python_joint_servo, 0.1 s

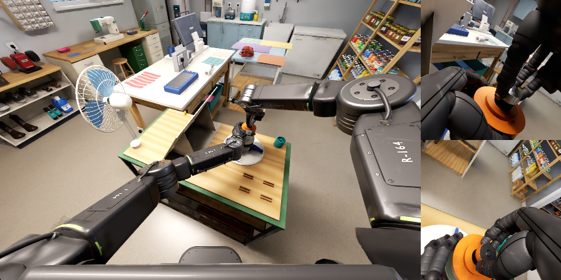R joints 102 23 -124 75 -107 70 -76, 645 -194 212, -4 4 -100, 71 -70 -6, 19, tips 11 22 105, 21 53 105, 5 55 106, -8 36 47, -18 35 42. L joints 53 -7 -79 56 -23 -41 161, 642 -192 172, 47 -81 -36, -86 -50 0, 68, tips 13 1 105, 18 -80 105, 3 -80 105, -10 -81 102, -23 -81 90. Torso joints 852. Base. Head 0 49. Camera 134 -1 669, 66 0 -75, 0 -100 0
right.servo_j([1.780, 0.410, -2.157, 1.316, -1.870, 1.216, -1.333])
right.gripper.move(0.019)
right.move_thumb(0.011, 0.022, 0.105)
right.move_index(0.021, 0.053, 0.105)
right.move_middle(0.005, 0.055, 0.106)
right.move_ring(-0.008, 0.036, 0.047)
right.move_little(-0.018, 0.035, 0.042)
left.servo_j([0.931, -0.114, -1.377, 0.980, -0.404, -0.713, 2.806])
left.gripper.move(0.068)
left.move_thumb(0.013, 0.001, 0.105)
left.move_index(0.018, -0.080, 0.105)
left.move_middle(0.003, -0.080, 0.105)
left.move_ring(-0.010, -0.081, 0.102)
left.move_little(-0.023, -0.081, 0.090)
torso.move(0.852)
base.move(0.000, 0.000, 0.000)
head.move(-0.002, 0.848)

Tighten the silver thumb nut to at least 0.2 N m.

right.servo_j([1.787, 0.502, -2.142, 1.373, -1.871, 1.049, -1.654])
right.gripper.move(0.020)
right.move_thumb(0.011, 0.022, 0.104)
right.move_middle(0.005, 0.056, 0.105)
right.move_ring(-0.008, 0.035, 0.047)
right.move_little(-0.018, 0.035, 0.043)
left.servo_j([0.931, -0.115, -1.377, 0.979, -0.405, -0.714, 2.806])
left.gripper.move(0.067)
left.move_thumb(0.013, 0.000, 0.104)
left.move_index(0.018, -0.079, 0.105)
left.move_middle(0.003, -0.080, 0.106)
left.move_ring(-0.010, -0.080, 0.102)
left.move_little(-0.024, -0.081, 0.090)
head.move(0.000, 0.848)
